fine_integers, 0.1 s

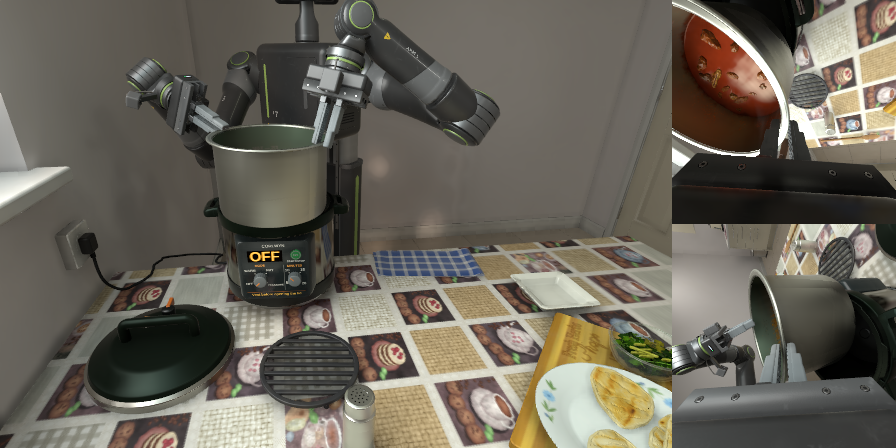R 516 159 1139, -16 89 -44, 10 -43 -90, 8. L 464 386 1137, 37 -7 -93, -24 96 -17, 12. Camera 995 813 1281, -73 -54 -42, -60 80 0
51564,15891,113887,-20156,-2005,952,841,46442,38592,113724,-3792,27420,-1700,1192

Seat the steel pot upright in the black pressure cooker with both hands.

49428,13389,114056,-20053,-2364,1267,7,43508,36009,114141,-4314,27249,-1571,0
